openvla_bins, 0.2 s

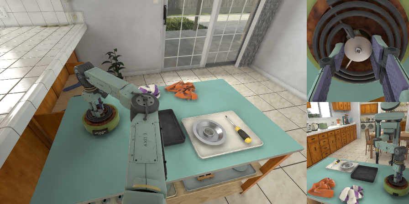R -307 48 785, 0 77 64, -31 61 -73, 42. Base. Head -22 40. Camera 642, 0 -77 -64

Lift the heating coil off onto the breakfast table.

127 124 115 130 119 122 70 128 128 128 128 128
